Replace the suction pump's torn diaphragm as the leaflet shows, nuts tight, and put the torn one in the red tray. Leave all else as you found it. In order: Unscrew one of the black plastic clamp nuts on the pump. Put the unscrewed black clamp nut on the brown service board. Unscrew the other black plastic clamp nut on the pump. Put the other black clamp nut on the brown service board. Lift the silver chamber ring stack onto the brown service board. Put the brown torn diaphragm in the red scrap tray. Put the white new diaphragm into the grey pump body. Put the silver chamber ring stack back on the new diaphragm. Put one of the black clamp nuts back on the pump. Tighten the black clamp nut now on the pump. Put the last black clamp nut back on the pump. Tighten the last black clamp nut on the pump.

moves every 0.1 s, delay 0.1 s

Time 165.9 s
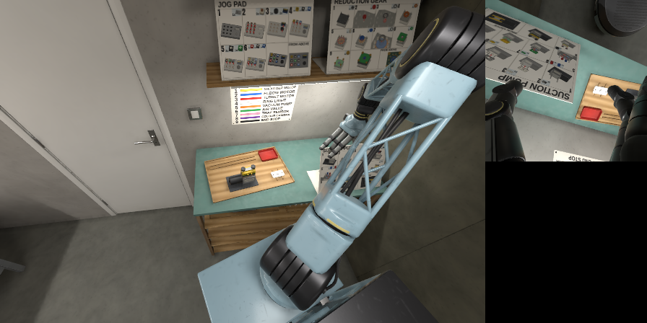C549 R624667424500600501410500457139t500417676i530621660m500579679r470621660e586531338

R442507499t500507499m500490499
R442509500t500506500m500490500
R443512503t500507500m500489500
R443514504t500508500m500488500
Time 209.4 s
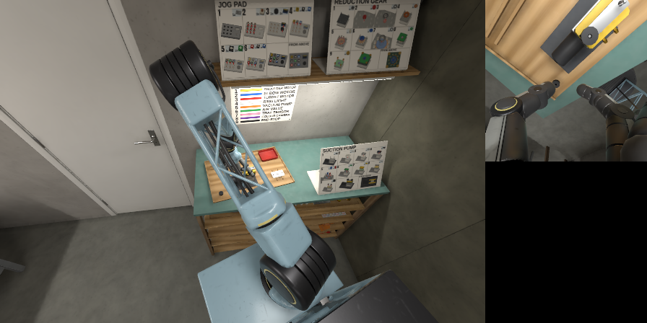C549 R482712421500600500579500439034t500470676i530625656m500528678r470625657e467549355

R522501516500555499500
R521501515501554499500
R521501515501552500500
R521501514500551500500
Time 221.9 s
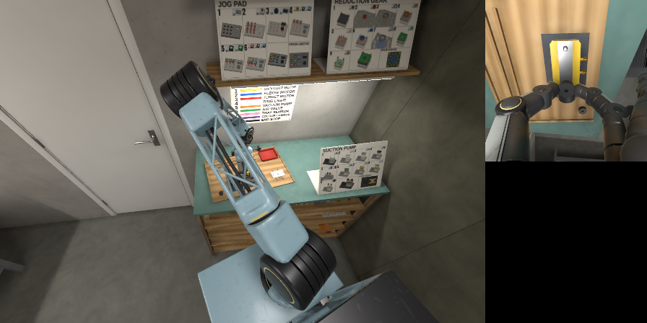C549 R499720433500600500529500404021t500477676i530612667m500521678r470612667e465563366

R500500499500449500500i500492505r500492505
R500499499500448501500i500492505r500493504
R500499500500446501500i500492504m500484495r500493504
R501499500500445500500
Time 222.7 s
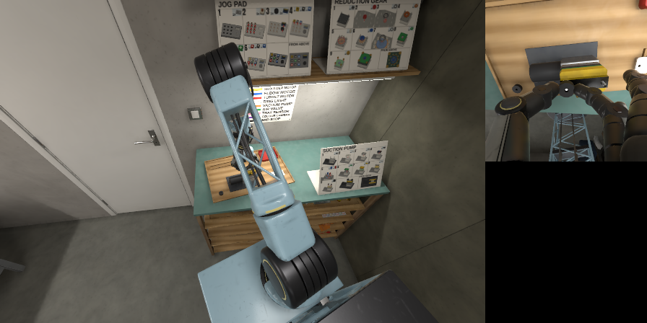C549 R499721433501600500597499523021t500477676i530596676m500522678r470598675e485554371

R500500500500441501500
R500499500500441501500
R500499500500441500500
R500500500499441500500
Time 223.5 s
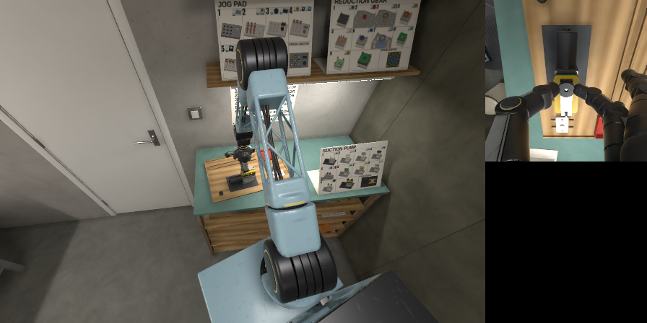C549 R499720432500600500477500597021t500477676i530594676m500521678r470595676e509550377

R500500500500441500500
R500499500499441500500
R500499500499441500500
R500500500499441500500
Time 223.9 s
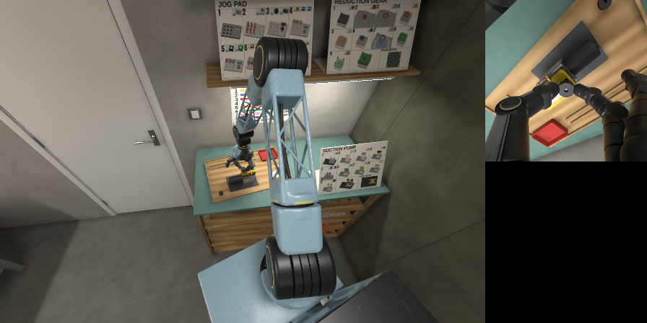C549 R499720433500600500408500539021t500477676i530594676m500521678r470595676e521551379

R499499500500441500500
R500499500500442501500
R500500500500442501500
R500500500499444500500
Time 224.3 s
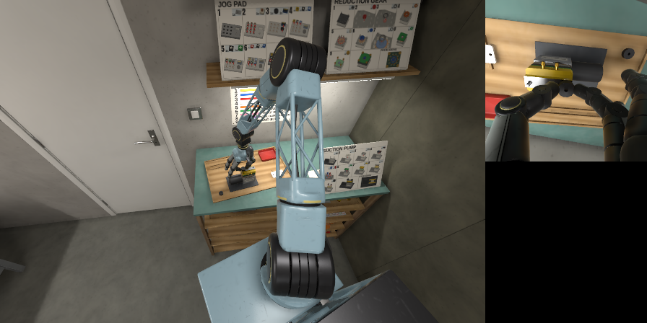C549 R499720433500600501409500458021t500477676i530594676m500521678r470595676e534553381

R500499500500445500500
R499499500500446500500
R500499500500447500500
R500500500500449500500
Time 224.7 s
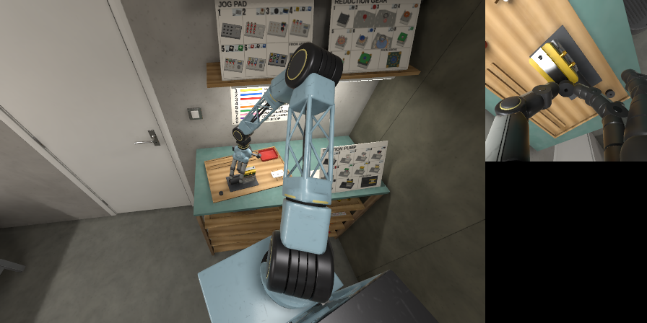C549 R499720433500600500465500407021t500477676i530594676m500521678r470595676e546558383

R500500500500450500500
R500499500500450500500
R500499500500461500500
R500499500500480501500
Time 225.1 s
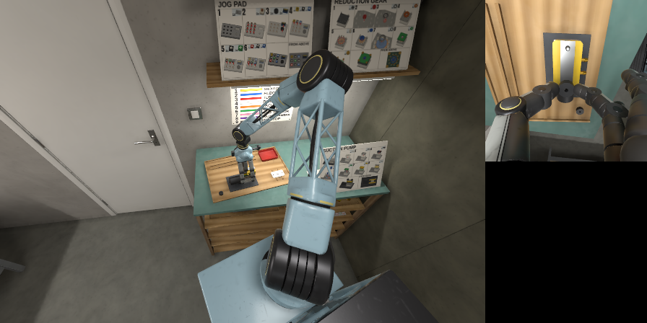C549 R499720433501600500533500406021t500477676i530594676m500521678r470595676e556563384

hold
R500500500500500500500
hold
Rt500508498m500488496
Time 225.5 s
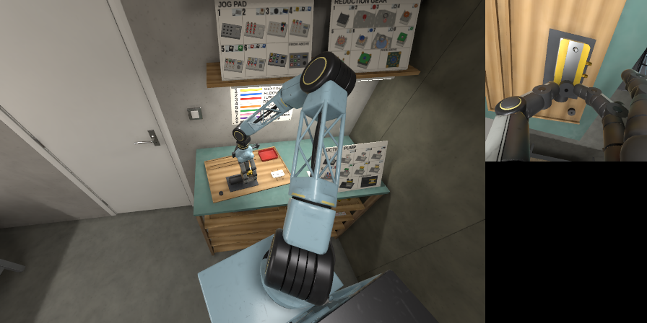C549 R499720433500600500543500410021t500477676i530594676m500521678r470595676e559564384

R500499500t500503499m500496499
R500498500500501500500t500499500m500501500
R500499500500503500500
R500499500500507500500t500499500
R500499499500522500500t500499500m500500499
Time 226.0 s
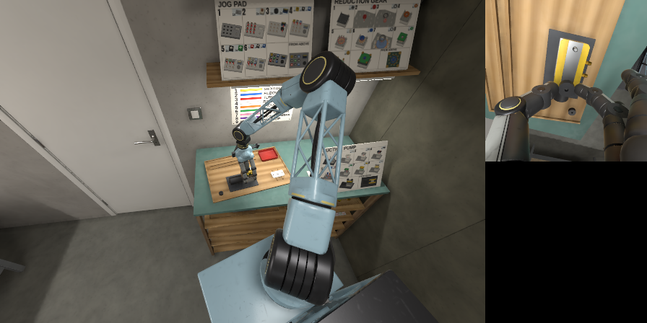C549 R499720433500600500541500409025t500476676i530594676m500524678r470595676e558564384

R500499499501538500500t500497500i500502499m500502500r500502499
R499500499501548500500t500494500i500511495m500505500r500511494
R499500500500551500500t500494500i500516491m500505500r500520489
R500500501500553500500t500496500i500521488m500503500r500520488e477490497
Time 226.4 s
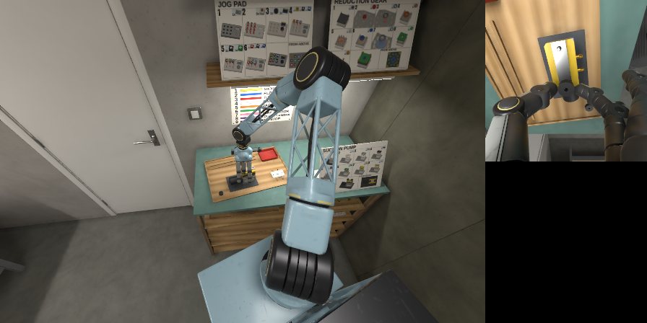C549 R499720432500600501497501400029t500473676i530597675m500525678r470598674e552560383

R501500500500554500500t500499500i500518488r500517488
R500500499500554500500i500513490r500511492
R500499500500555500500i500507494r500507494
R500500500500556500500r500504497
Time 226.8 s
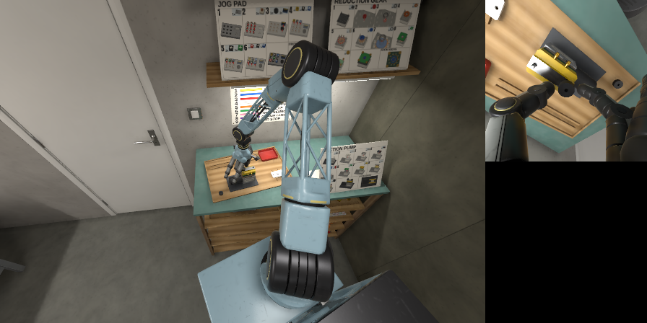C549 R499720433500600501429500429036t500469676i530620661m500528678r470620660e542555382

R500500500500558500500
R500500499500559499500i500501499r500501499
R500500500500559499500
R500499500500559500500
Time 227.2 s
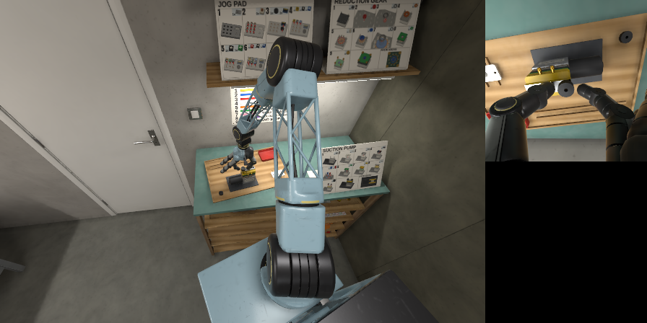C549 R499720433500600500400500503036t500469676i530624657m500528678r470625657e529552380

R500499500500559500500r500503497
R500500499500559500500
R499500500500559500500
R500500500500560500500
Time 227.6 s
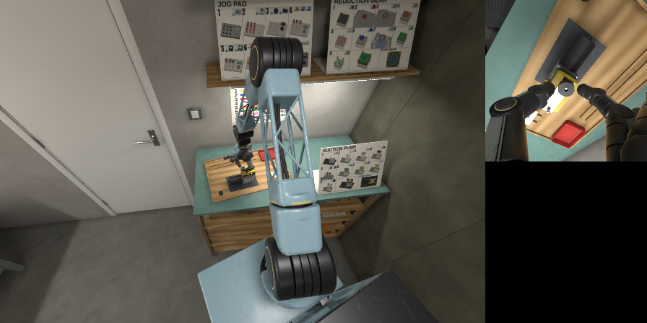C549 R499720433500600500435500576036t500469676i530624657m500528678r470622660e517550378

R501500500500560500500
R500500499500559499500r500504496
R499500499500559499500
R499500500500559500500
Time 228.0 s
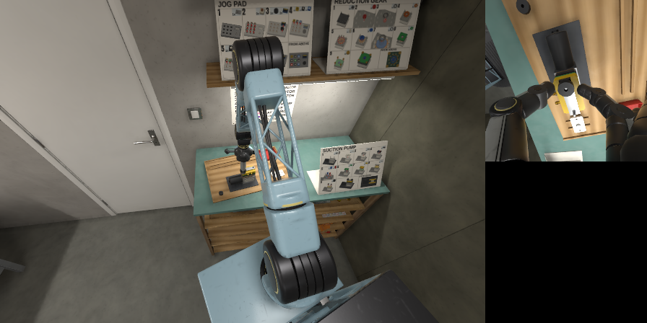C549 R499720433500600500514500599036t500469676i530624657m500528678r470622660e505550376

R500501500500559500500
R501500500500559500500
R500500500500559499500
R500500500500559499500
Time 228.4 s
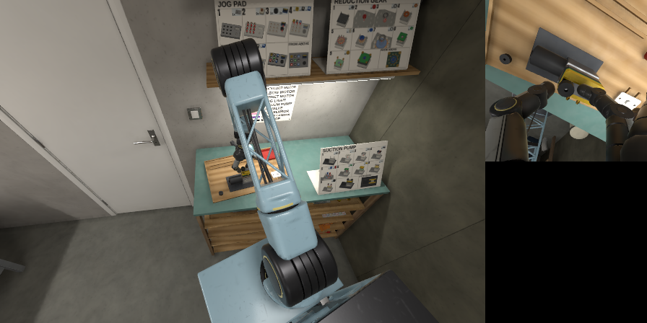C549 R499720433500600500577500564036t500469676i530624657m500528678r470622660e493552373

R500500500500558499500
R500500500500557499500
R500500500501556499500
R500500500501555500500
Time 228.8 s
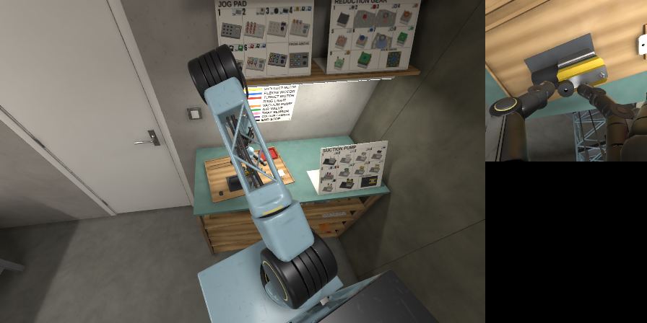C549 R499720432500600500599500487036t500469676i530624657m500528678r470622660e480555370

R500501500500553500500
R500500500500552500500
R500501500500551499500
R500500499500551499500
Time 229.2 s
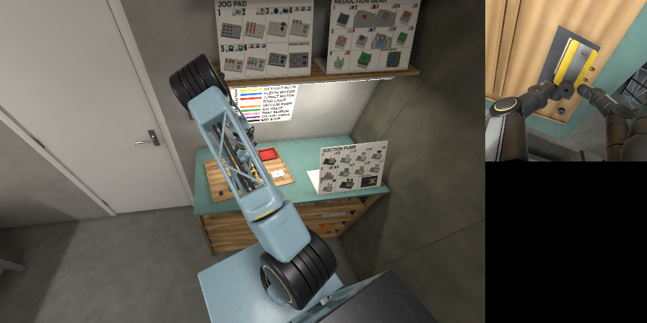C549 R499720433500600500554500416036t500469676i530624657m500528678r470622660e469560367

R500500500500550500500
R500500500500549500500
R501500500500548500500
R500500500500537499500
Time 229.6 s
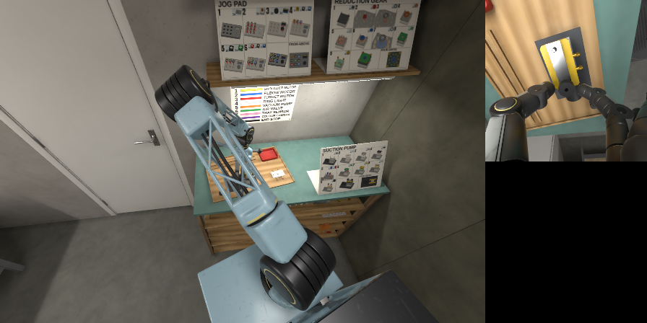C549 R499720432500600500486500401036t500469676i530624657m500528678r470622660e460566364

R501500500500519500500
R500501500500505500500
hold
hold
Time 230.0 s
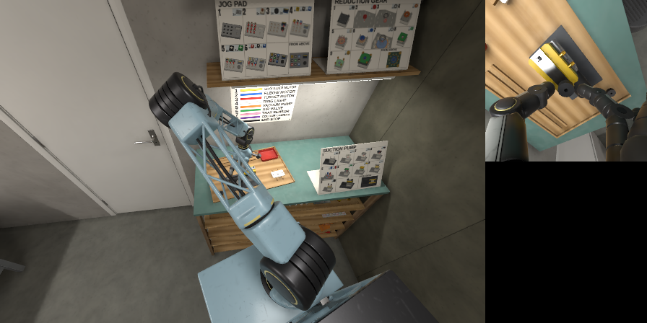C549 R499720433500600500454500411036t500469676i530624657m500528678r470622660e456569363

R500499500500499500500t500503500m500498500r500503497
R500499500500499500500t500506500m500495500
R501500500500498500500m500495500
Rt500506500m500495500
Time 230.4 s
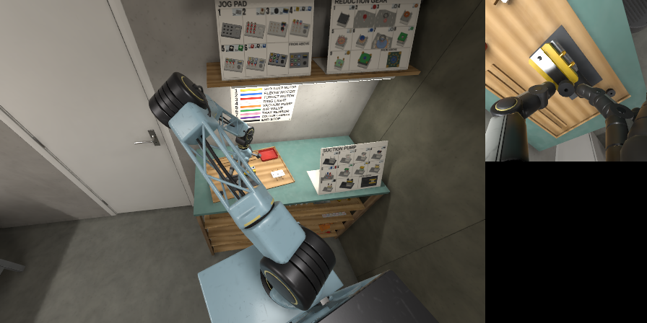C549 R499720433500600500454500411032t500472676i530624657m500527678r470621660e456569363

R500500500500498500500t500506500m500495500
R500500500500497500500t500501500m500498500
R500500500500495500500t500504498i500499501m500494498r500503497
R500500500500490500500t500508497i500493506m500487495r500499501
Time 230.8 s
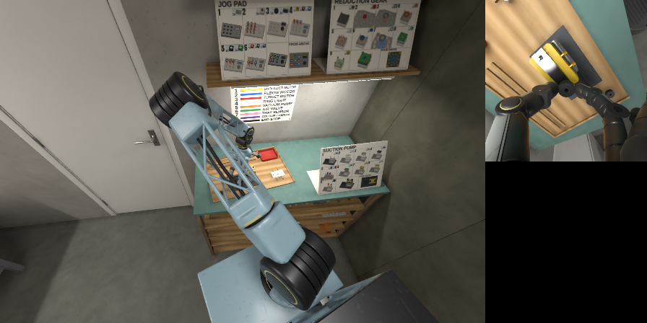C549 R499720433500600500457500410024t500476677i530624657m500523679r470621660e457569363

R500500500500476500500t500511495m500483493r500495504
R500499500500462500500i500492506m500484494r500493506e513490504
R500499500500454500500t500511496i500492506r500492506
R500499500500452500500i500492506r500493505
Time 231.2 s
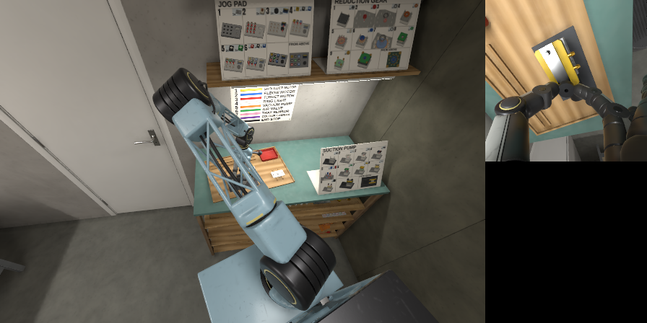C549 R499720433500600500487500401021t500477675i530618663m500522678r470617664e460566364

R500499500500451500500i500492505r500495503
R500499500500449500500i500492505r500499501
R500499500500449500500i500492505r500501499
R500499499500448501500t500510497i500492505m500484495
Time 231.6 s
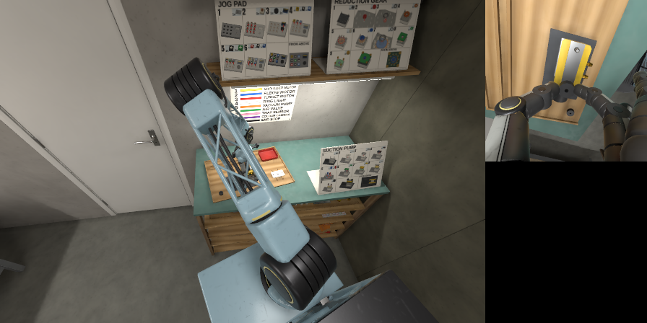C549 R499720433501600500553500415021t500477675i530608669m500522678r470605672e469561367

R500499499499447501500i500492505
R501499500499446500500
R500499500500445500500
R500499500500443501500
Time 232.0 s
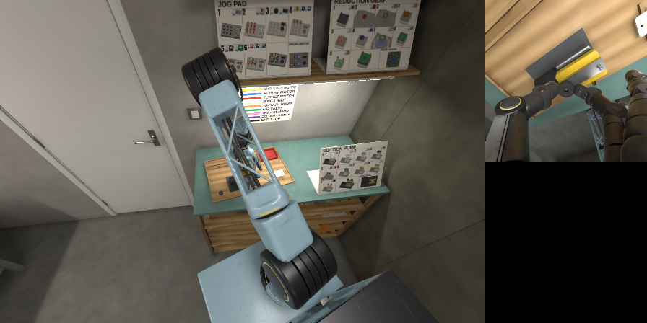C549 R499720433500600500597499474021t500477676i530599675m500521678r470603673e479556370

R500499500500442501500
R500499500500441501500
R500499500500441500500
R500499500499441500500
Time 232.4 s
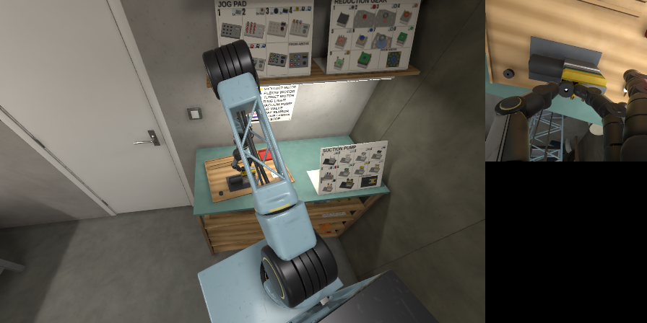C549 R499720433500600500585500552021t500477676i530598676m500521678r470603674e492552373

R500499500499441500500
R500499500500441501500
R500499500500441501500
R500499500499441501500
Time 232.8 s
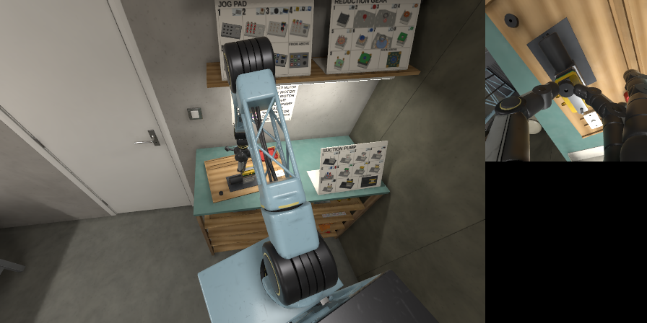C549 R499720433501600500518499598021t500477676i530598676m500521678r470603674e503550375

R500499500499441500500
R500499500500441500500
R500499500500441500500
R500499500499441500500
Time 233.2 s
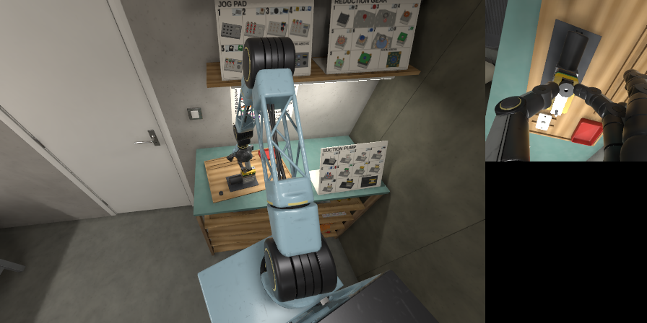C549 R499720432500600500448500586021t500477676i530598676m500521678r470603674e515550377

R500499500499441500500
R500499500500441501500
R500499500500441501500
R500499500500441500500
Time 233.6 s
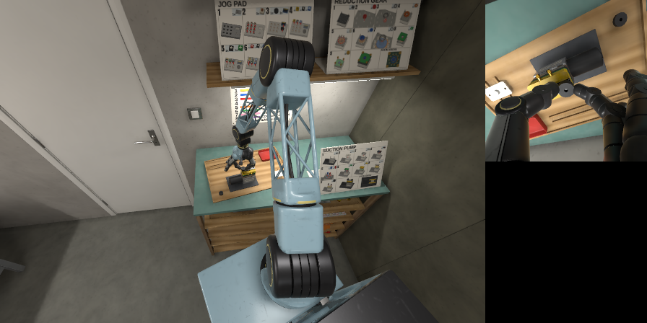C549 R499720433500600500400500509021t500477676i530598676m500521678r470603674e527552380

R500499500499442500500
R500499500499444500500
R500499500500446500500
R500499500500446501500
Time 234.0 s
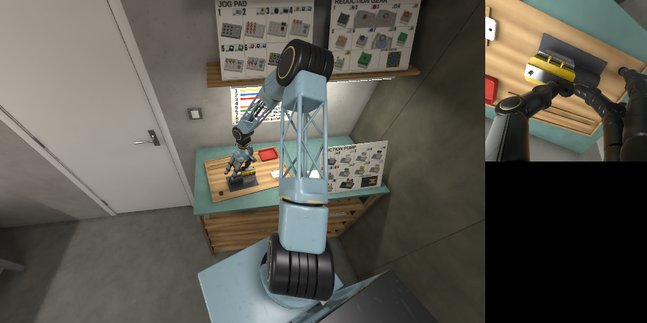C549 R499720433500600500419500441021t500477676i530598676m500521678r470603674e541555382

R499500500500447501500
R500499500500448500500
R500499500500450500500
R499499500500450500500
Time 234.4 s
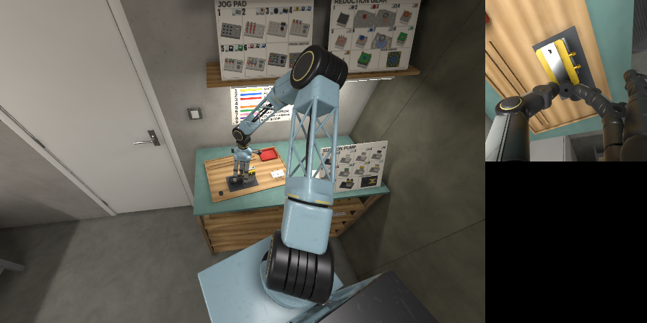C549 R499720433500600500482500402021t500477676i530598676m500521678r470603674e551560383

R500499500500461501500
R500499500500480500500
R500499500500495500500
hold
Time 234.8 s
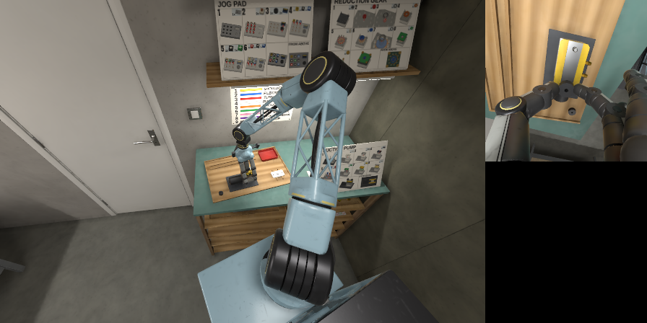C549 R499720433500600500542500409021t500477676i530598676m500521678r470603674e558564384

hold
Rt500508497m500488495r500504497
R500498500500501500500t500503499m500496499r500502499
R500498500500503500500t500499500m500501500r500501500
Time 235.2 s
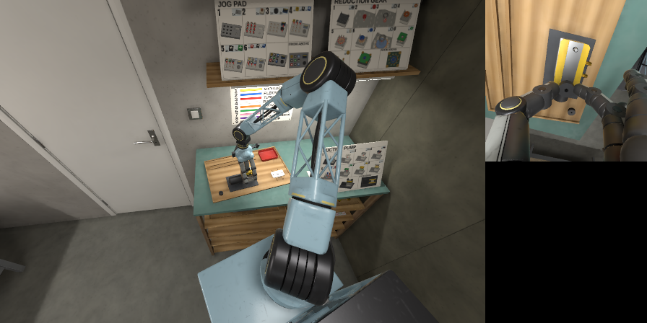C549 R499720433500600500543500410021t500477676i530598676m500521678r470603674e558564384

R500498500500507500500
R500499499501522500500t500499500
R500500499501538500500t500499500m500500499r500499500
R499500499500549500500t500497500i500505497m500502500r500504498
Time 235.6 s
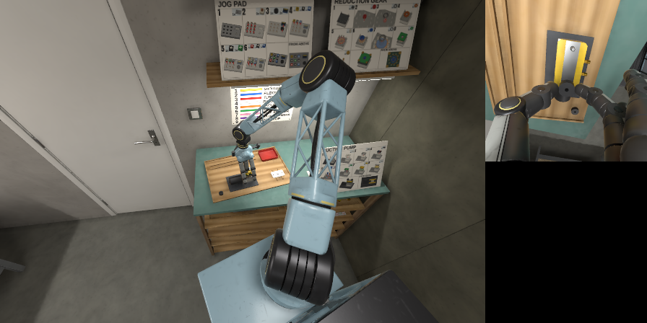C549 R499719433500600500530500405025t500476676i530598676m500524679r470603674e557563384

R500500500500552500500t500494499i500512493m500505499r500510493
R500499500500553500500t500494500i500518488m500505500r500515490
R500500499500553500500t500496500i500518487m500503500r500512491
R500500500500555500500t500499500i500514489r500512491
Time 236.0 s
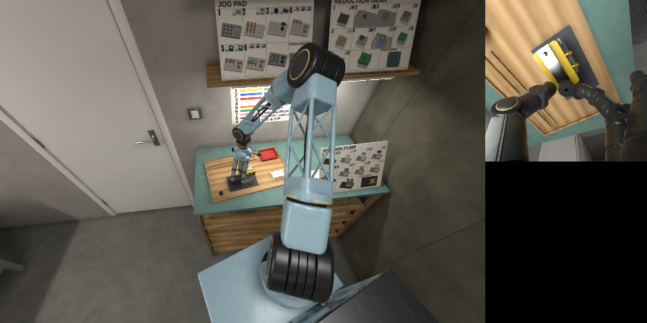C549 R499719433500600501461500408034t500471676i530608669m500527678r470611668e546557382

R500500500500556500500i500509493r500506495
R500499500500557500500i500506496r500509492
R500499500500557499500r500505496
R500500500499557499500i500501499r500504496
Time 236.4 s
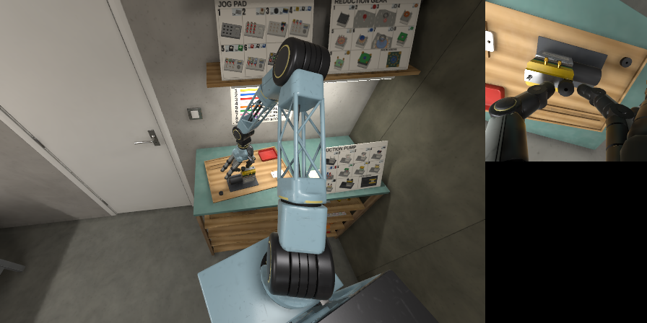C549 R499719433499600501407500463036t500470676i530624658m500528678r470621660e534553380

R500500500500557500500
R500500500500557500500i500502498r500502498
R500500499500557500500i500504497
R500500499500557500500
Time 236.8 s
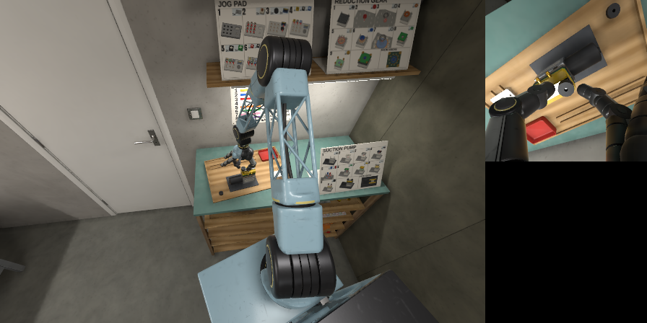C549 R499719433500600500409500542036t500470676i530622660m500528678r470624657e522550379

R500500499500557499500i500502498
R500500500500557499500
R499500500500557500500
R500500500500556500500
